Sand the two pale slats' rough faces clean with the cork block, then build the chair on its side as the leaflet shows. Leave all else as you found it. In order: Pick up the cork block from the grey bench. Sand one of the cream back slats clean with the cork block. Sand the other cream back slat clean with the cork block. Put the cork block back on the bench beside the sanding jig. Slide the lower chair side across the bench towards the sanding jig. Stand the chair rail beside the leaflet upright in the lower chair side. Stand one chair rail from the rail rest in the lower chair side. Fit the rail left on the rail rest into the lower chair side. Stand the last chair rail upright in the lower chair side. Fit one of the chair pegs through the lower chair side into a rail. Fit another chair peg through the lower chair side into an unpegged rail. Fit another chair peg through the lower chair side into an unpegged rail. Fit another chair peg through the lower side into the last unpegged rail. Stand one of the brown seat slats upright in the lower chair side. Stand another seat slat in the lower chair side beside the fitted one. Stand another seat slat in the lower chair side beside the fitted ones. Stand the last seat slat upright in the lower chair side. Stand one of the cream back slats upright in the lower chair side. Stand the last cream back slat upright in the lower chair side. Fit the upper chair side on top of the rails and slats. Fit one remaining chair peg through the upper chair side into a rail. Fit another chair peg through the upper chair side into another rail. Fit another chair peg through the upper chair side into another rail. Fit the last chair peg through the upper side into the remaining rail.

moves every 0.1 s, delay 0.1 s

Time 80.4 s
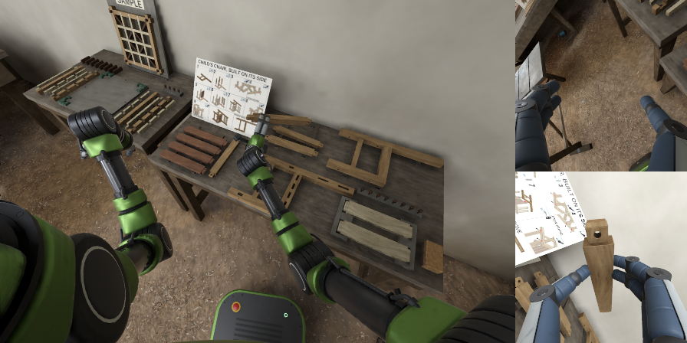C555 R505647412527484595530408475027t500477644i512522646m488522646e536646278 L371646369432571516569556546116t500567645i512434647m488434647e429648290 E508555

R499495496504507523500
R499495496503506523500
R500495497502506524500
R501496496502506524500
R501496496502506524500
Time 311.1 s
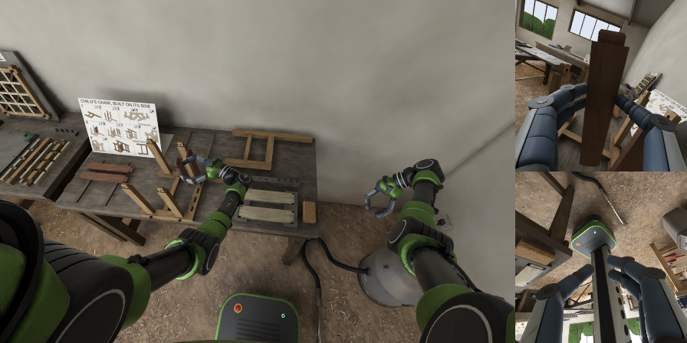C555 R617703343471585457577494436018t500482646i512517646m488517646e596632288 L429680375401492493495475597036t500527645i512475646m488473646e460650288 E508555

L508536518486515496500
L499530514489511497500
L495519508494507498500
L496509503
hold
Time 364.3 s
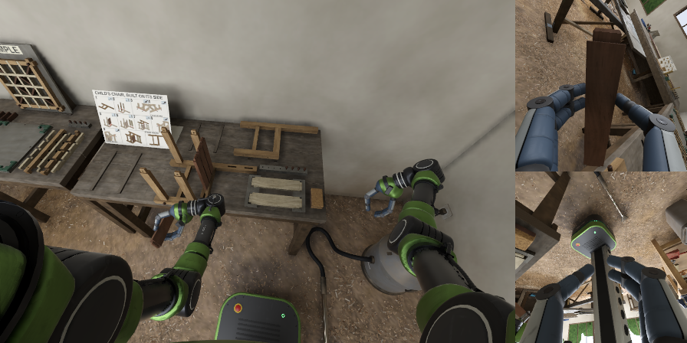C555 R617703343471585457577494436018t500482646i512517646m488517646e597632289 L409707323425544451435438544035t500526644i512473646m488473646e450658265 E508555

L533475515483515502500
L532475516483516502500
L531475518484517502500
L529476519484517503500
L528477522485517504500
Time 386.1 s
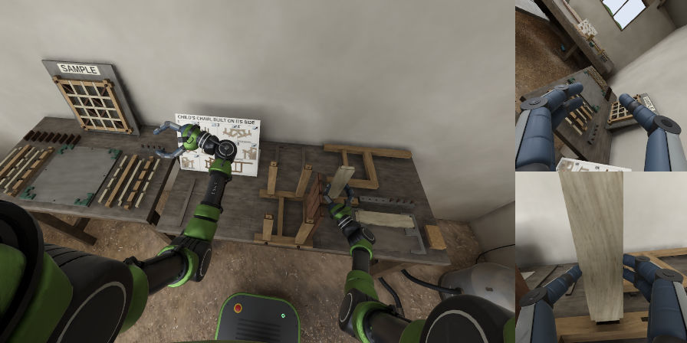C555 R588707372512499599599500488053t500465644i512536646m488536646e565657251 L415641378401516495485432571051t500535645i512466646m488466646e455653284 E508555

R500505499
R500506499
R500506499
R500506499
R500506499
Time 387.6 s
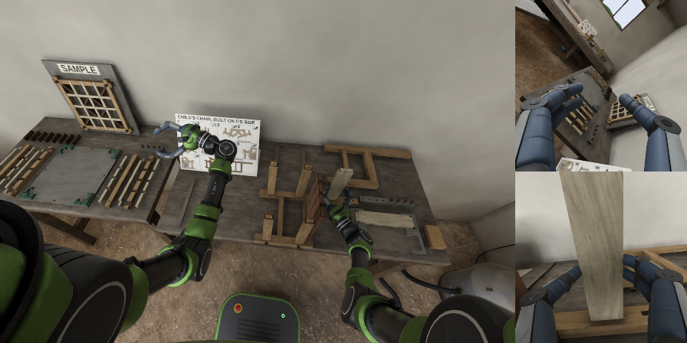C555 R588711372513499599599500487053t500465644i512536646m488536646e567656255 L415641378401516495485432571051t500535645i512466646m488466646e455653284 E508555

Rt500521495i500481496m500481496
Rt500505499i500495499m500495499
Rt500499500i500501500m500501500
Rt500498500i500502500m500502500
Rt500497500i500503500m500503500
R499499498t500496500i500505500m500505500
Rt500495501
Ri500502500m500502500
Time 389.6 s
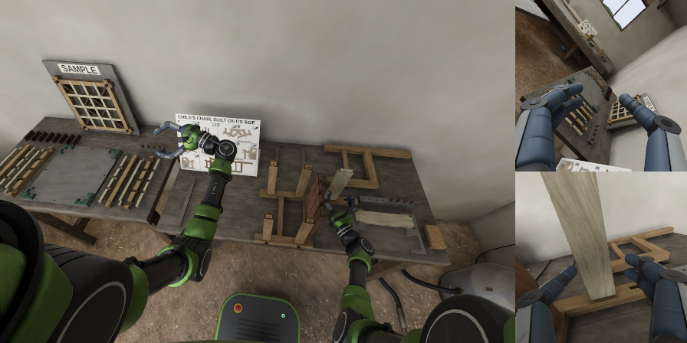C555 R591711362525516596595514473067t500457645i512542647m488542647e559659239 L415641378401516495485432571051t500535645i512466646m488466646e455653284 E508555

R533497488488514515500
R536496488488514515500
R539496488488514515500
R542496490489514515500
R543496490489514515500
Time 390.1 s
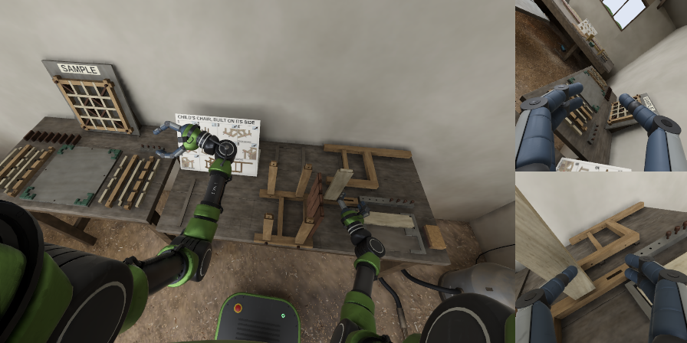C555 R606710357537539584583527451067t500457645i512542647m488542647e557659236 L415641378401516495485432571051t500535645i512466646m488466646e455653284 E508555

R544496491489514515500
R543496492488514515500
R541497492488514515500
R539496493488514515500
R537496493488514515500
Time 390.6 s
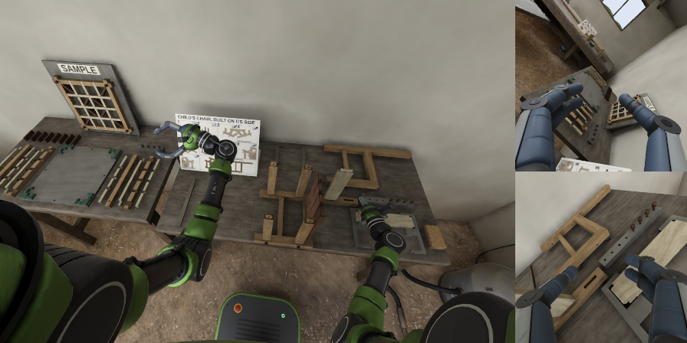C555 R626710353541563566563533429067t500457645i512542647m488542647e560659240 L415641378401516495485432571051t500535645i512466646m488466646e455653284 E508555

R534496494488513515500
R532496495488513515500
R528497495488514515500
R524497496488514515500
R520497496488514515500
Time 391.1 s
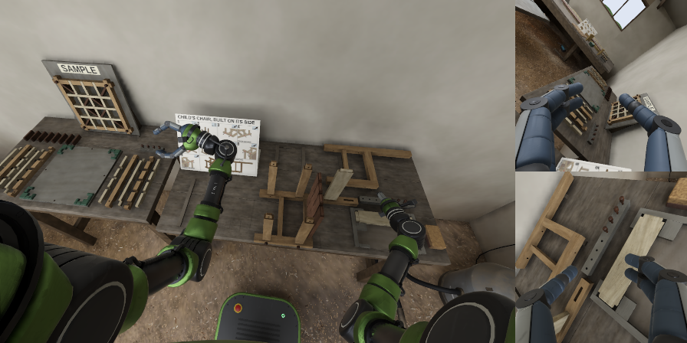C555 R638709351537580548542532415067t500457645i512542647m488542647e568658247 L415641378401516495485432571051t500535645i512466646m488466646e455653284 E508555

R518496497488514515500
R514496497488514515500
R512496498488514515500
R508496498488514515500
R506496498488513515500
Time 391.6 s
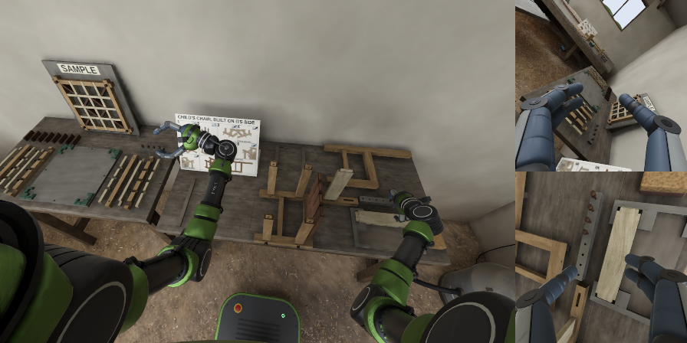C555 R645709350525593526518522404067t500457645i512542647m488542647e576655256 L415641378401516495485432571051t500535645i512466646m488466646e455653284 E508555

R503496498488513516500
R501497498488513516500
R498497499488514515500
R496497499488513514500
R496498499491509510500
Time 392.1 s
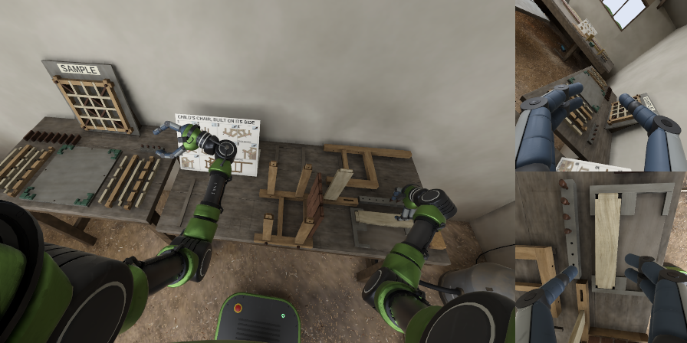C555 R646708349506600506495506400067t500457645i512542647m488542647e583650265 L415641378401516495485432571051t500535645i512466646m488466646e455653284 E508555

hold
hold
hold
R499498499
hold
hold
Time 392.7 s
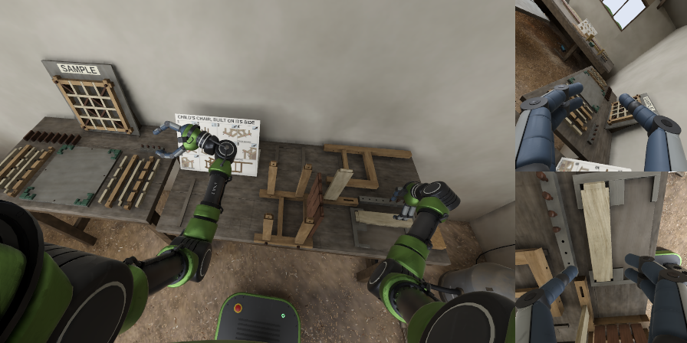C555 R645708349500600500489500401067t500457645i512542647m488542647e585649267 L415641378401516495485432571051t500535645i512466646m488466646e455653284 E508555

hold
R498499499
hold
R498499499
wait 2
R499501499 L499502499
R499508499e501508501 L499508499e500508502
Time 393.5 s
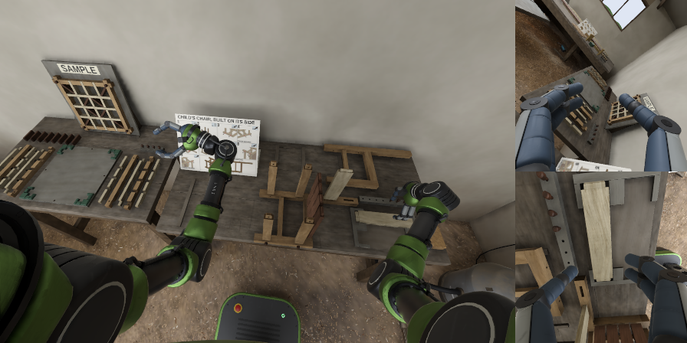C555 R645708349500600500489500401067t500457645i512542647m488542647e585649267 L415641378401516495485432571051t500535645i512466646m488466646e455653284 E508555

R499517499e501517501 L499517499e500517502
R499526499e501525501 L499526499e500525501
R499531499e501527501 L499531499e500527501
R499530500e501527501 L499531499e500527501
R499529499e501527501 L499530499e500527501
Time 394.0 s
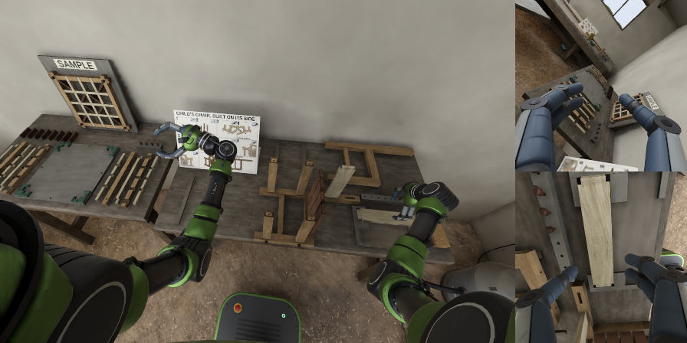C555 R645709349500600500489500401067t500457645i512542647m488542647e585650267 L415642378401516495485432571051t500535645i512466646m488466646e455654284 E508555

R499523499e501527501 L499525499e500527502
R499516499e500523501 L499517499e500523502
hold
hold
hold
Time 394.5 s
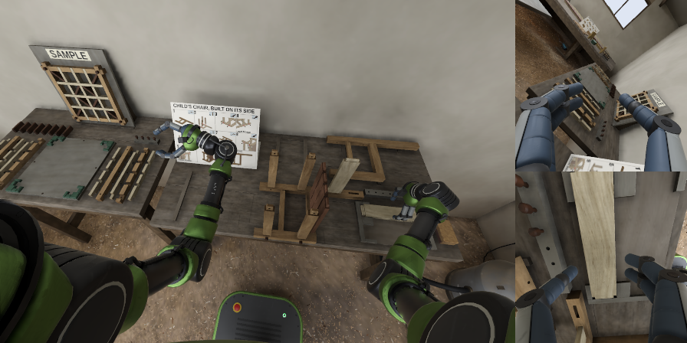C555 R645707349500600500489500401067t500457645i512542647m488542647e585649267 L415641378401516495485432572051t500535645i512466646m488466646e455653284 E508555

L499500498
hold
hold
R500503500i500501500m500501500
R501507500501501500500
R501507500
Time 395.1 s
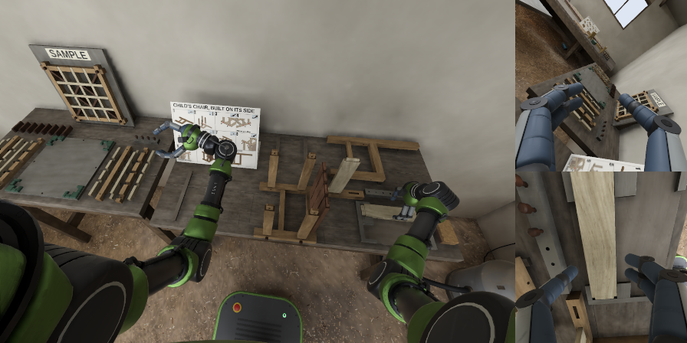C555 R645709349500600500489500401068t500457645i512542647m488542647e585649267 L415641378401516495485432571051t500535645i512466646m488466646e455653284 E508555

hold
hold
hold
R499507500500499499500
R499515500
R499521500
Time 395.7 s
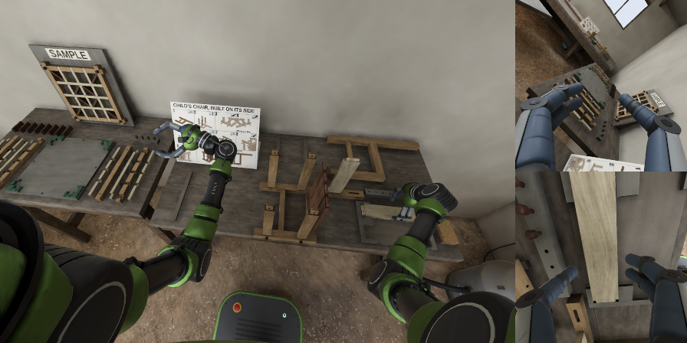C555 R645711349500600500489500401068t500457645i512542647m488542647e585649267 L415641378401516495485432571051t500535645i512466646m488466646e455653284 E508555

R500521499t500504500i500496500m500496500
R500519499500500500500t500505500i500495500m500495500
R499515499t500505500i500495500m500495500
R499510499t500505500i500495500m500495500
Rt500505500i500495500m500495500
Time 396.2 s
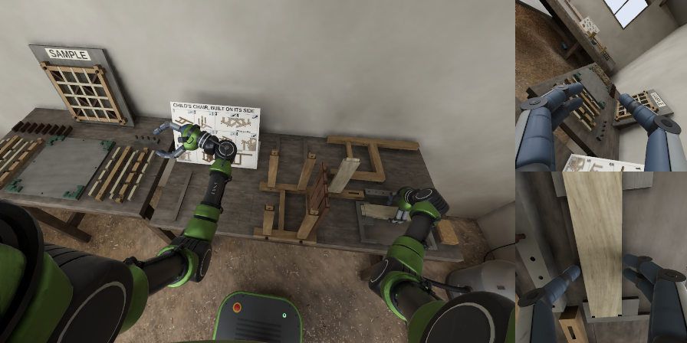C555 R645720349500600500489500401059t500462645i512538647m488538647e586648268 L415641378401516495485432571051t500535645i512466646m488466646e455653284 E508555

Rt500501500i500499500m500499500
R499500499t500512498i500491499m500491499
Rt500524493i500481496m500481496
Rt500533489i500474494m500474494
hold
Rt500532489i500473493m500473493
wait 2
R499496499
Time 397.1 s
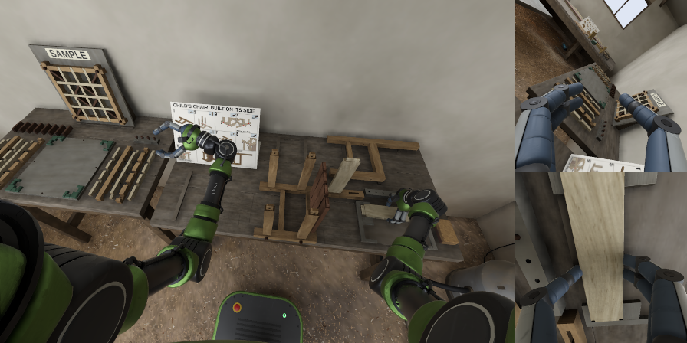C555 R645720349500600500489500401053t500466645i512536646m488536646e586648268 L415641378401516495485432571051t500535645i512466646m488466646e455653284 E508555

R499492499
R499485499
R500479499
R500483499
R500489500
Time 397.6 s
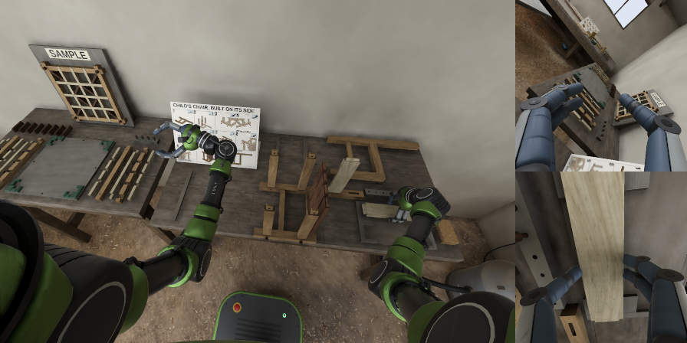C555 R645715349500600500489500401053t500466645i512536646m488536646e585649267 L415641378401516495485432571051t500535645i512466646m488466646e455653284 E508555

R499495500
hold
hold
hold
R497492500503495497500
R495486501507490495500
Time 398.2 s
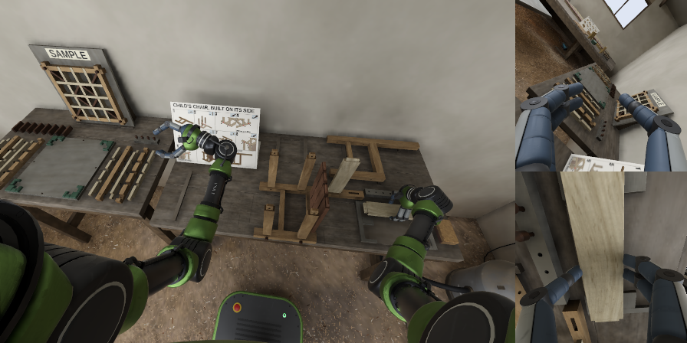C555 R645714349500600500489500401053t500466645i512536646m488536646e585649267 L415641378401516495485432571051t500535645i512466646m488466646e454653284 E508555

R493482502511485492500
R492482503512483491500
R491481504512482489500
R490480505512482489500
R489480506512482488500
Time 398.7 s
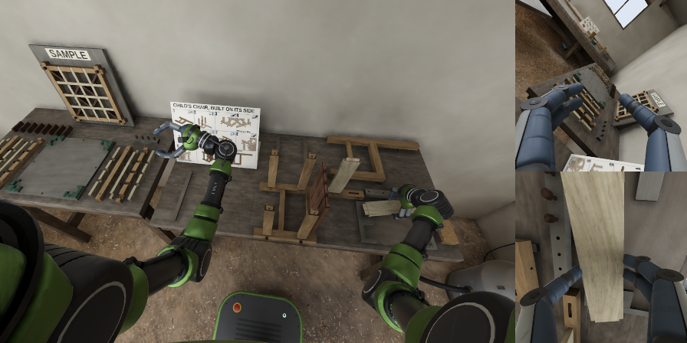C555 R643708351511598516513515402053t500466645i512536646m488536646e579653260 L415641378401516495485432571051t500535645i512466646m488466646e455653284 E508555

R489479507511482487500
R487480507511483486500
R486480507511484485500
R485481507512485485500
R484482506513485484500
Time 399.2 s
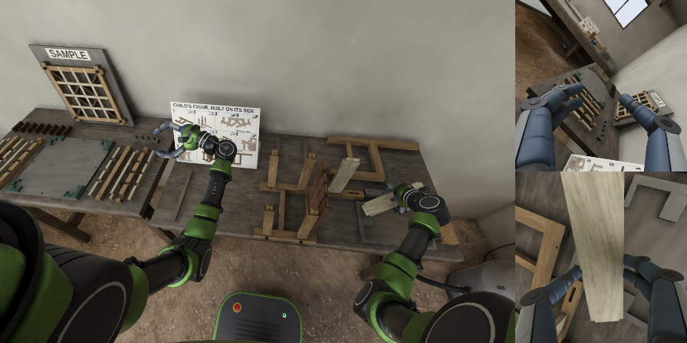C555 R638699355523590536541525412053t500466645i512536646m488536646e573656254 L415641378401516495485432571051t500535645i512466646m488466646e455653284 E508555

R483484506514486484500
R483485505514487485500
R483486504515487485500
R484487503515487485500
R484489503516487486500
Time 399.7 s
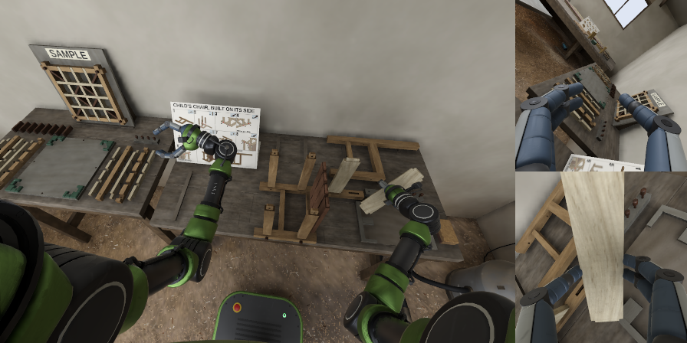C555 R631693358532574559563529428053t500466645i512536646m488536646e567658247 L415641378401516495485432571051t500535645i512466646m488466646e455653284 E508555

R485490503516487486500
R485491505516487486500
R485492506516487486500
R486493507516487486500
R486495507516487486500
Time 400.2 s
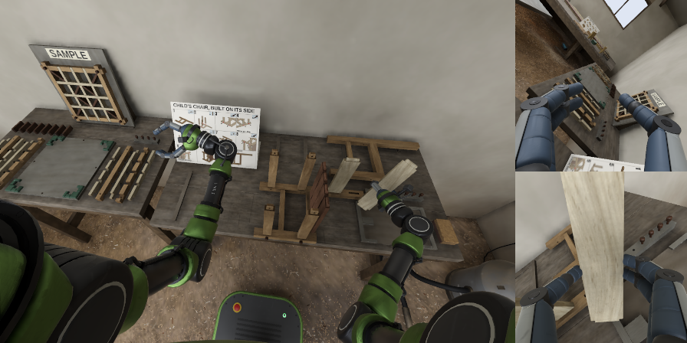C555 R625688361532551580581529449053t500466645i512536646m488536646e564658243 L415641378401516495485432571051t500535645i512466646m488466646e455653284 E508555

R486495508516487486500
R486495508516487485500
R485496509516488485500
R484497509516488484500
R482498510516489484500
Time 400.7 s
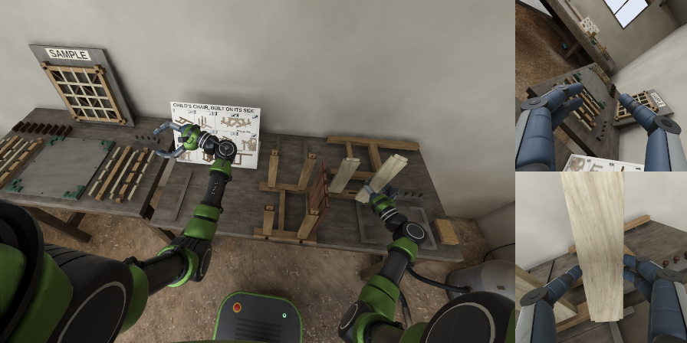C555 R619686365524525594594519471053t500466645i512536646m488536646e565658245 L415641378401516495485432571051t500535645i512466646m488466646e455653284 E508555

R480500510515489483500
R480503508513490484500
R482506506511492486500
R487506503508495491500
hold
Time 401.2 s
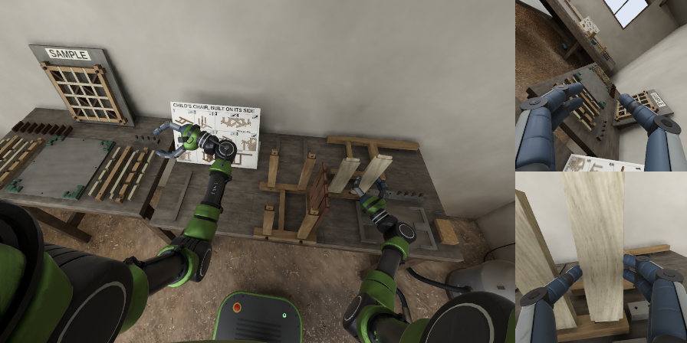C555 R611687369513501599599501487053t500466645i512536646m488536646e569657250 L415641378401516495485432571051t500535645i512466646m488466646e455653284 E508555

hold
hold
hold
R500500499
R500503499499500500500
R500505499
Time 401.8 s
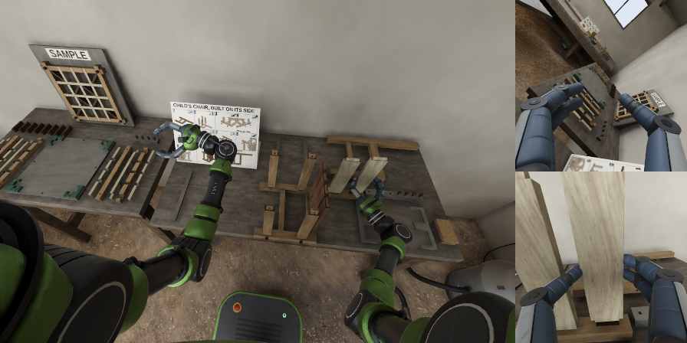C555 R610688369512499599599500488053t500466645i512536646m488536646e569657250 L415641378401516495485432571051t500535645i512466646m488466646e455653284 E508555

R500506499
R500506499
R500506499
R499506499
R499506499
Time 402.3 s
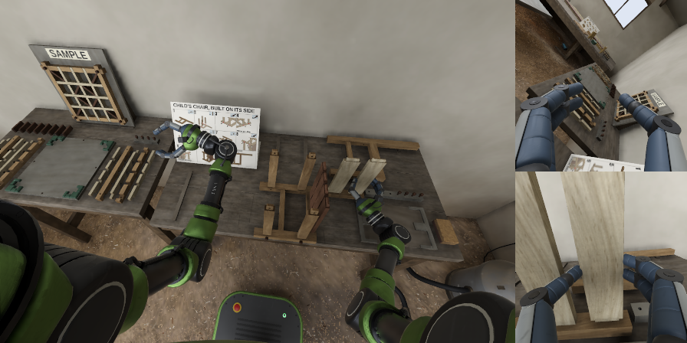C555 R610691369512499599599499488053t500466645i512536646m488536646e570657251 L415641378401516495485432571051t500535645i512466646m488466646e455653284 E508555

R499506499
R500506499
R500505499
R499507499
R499509499
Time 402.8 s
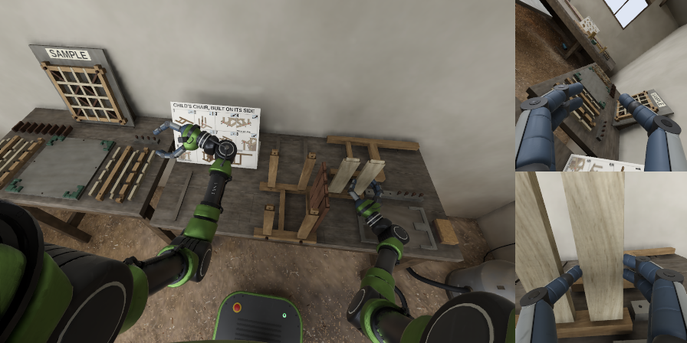C555 R611693370512498599599499488053t500466645i512536646m488536646e571656253 L415641378401516495485432571051t500535645i512466646m488466646e455653284 E508555

R500499499
hold
hold
hold
hold
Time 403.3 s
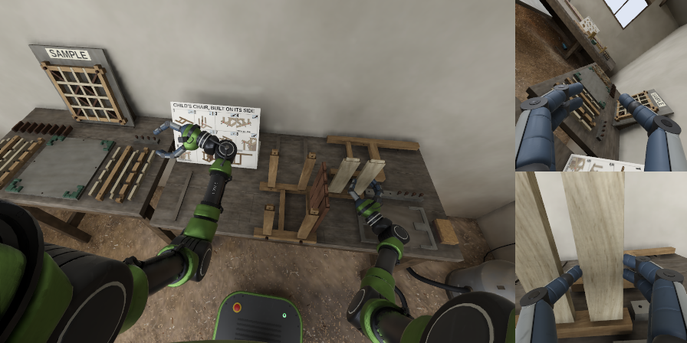C555 R610693370512499599599500488053t500466645i512536646m488536646e571656252 L415641378401516495485432571051t500535645i512466646m488466646e455653284 E508555

R499500498
Rt500519496i500483497m500483497
Rt500503500i500497500m500497500
Rt500499500i500501500m500501500
Rt500498500i500502500m500502500
Rt500497500i500503500m500503500
R499499499t500495500i500505500m500505500
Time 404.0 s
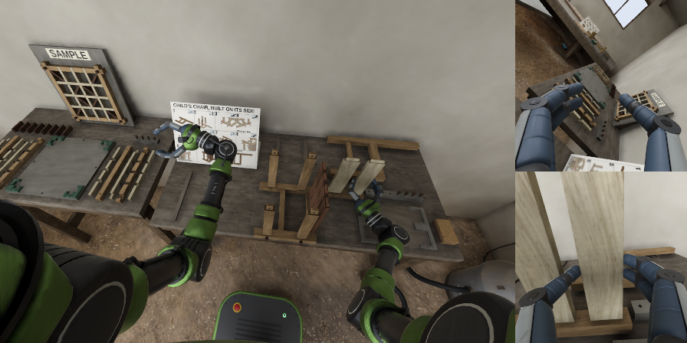C555 R610693369512499599599499488059t500463645i512539647m488538647e571657252 L415641378401516495485432571051t500535645i512466646m488466646e455653284 E508555

Rt500495500
Ri500502500m500502500
hold
Ri500499500
hold
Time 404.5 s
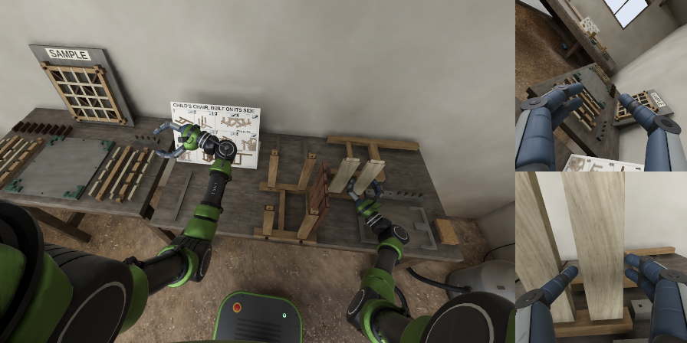C555 R610693369512499599599499488067t500458645i512542647m488542647e571657252 L415641378401516495485432571051t500535645i512466646m488466646e455653284 E508555

Rt500500501
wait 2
R498499486499500500500
R497499474497501501500
R501499470492504504500
R508498475487508506500
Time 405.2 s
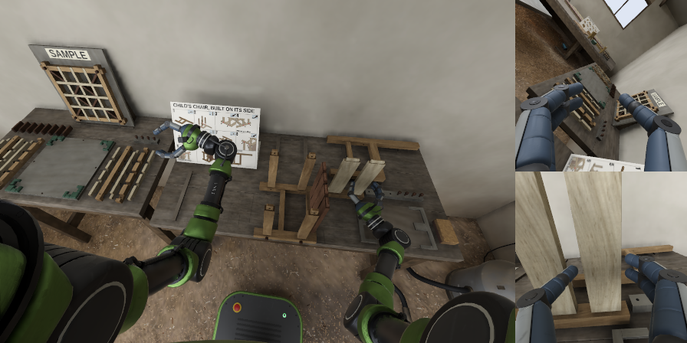C555 R610693363513503599599500487067t500458646i512542647m488542647e566658246 L415641378401516495485432571051t500535645i512466646m488466646e455653284 E508555

R518498478483510507500
R527500477481511508500
R536501473480511509500
R544502471480511509500
R549502468480511508500
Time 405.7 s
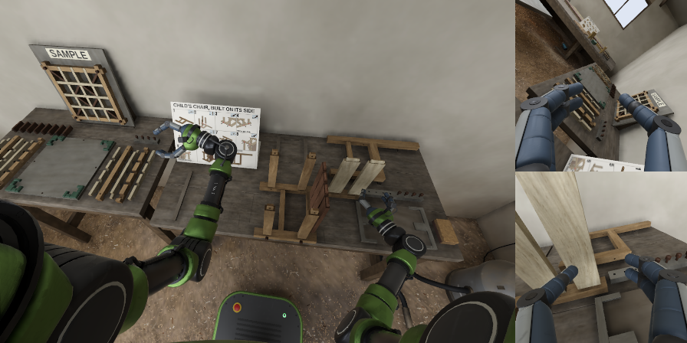C555 R624695352526535590595507470067t500458646i512542647m488542647e562659241 L415641378401516495485432571051t500535645i512466646m488466646e455653284 E508555

R553502466480511508500
R555502466480511508500
R555502466480511508500
R552503467480511508500
R547502470481511508500
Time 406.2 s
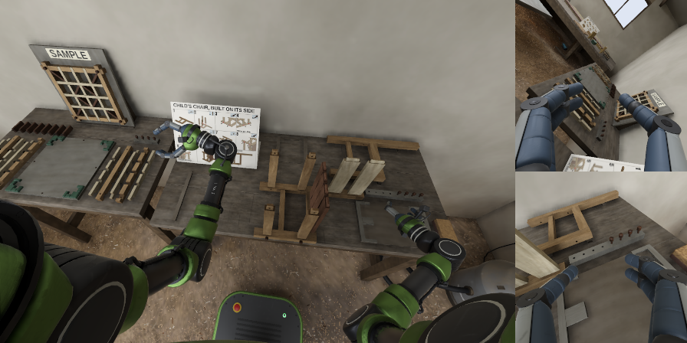C555 R645696339532559574589507455067t500458646i512542647m488542647e570658244 L415641378401516495485432571051t500535645i512466646m488466646e455653284 E508555

R533501479486508506500
R517499488
hold
hold
hold
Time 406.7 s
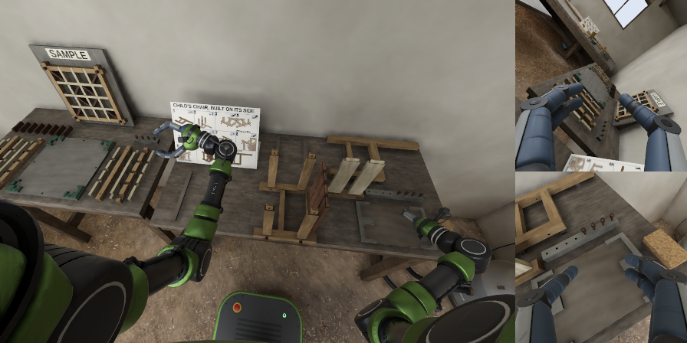C555 R654697333534570563586505448067t500458646i512542647m488542647e575657246 L415641378401516495485432571051t500535645i512466646m488466646e455653284 E508555

hold
B499498502
B498492509
B496482519
R501500499 B494472530
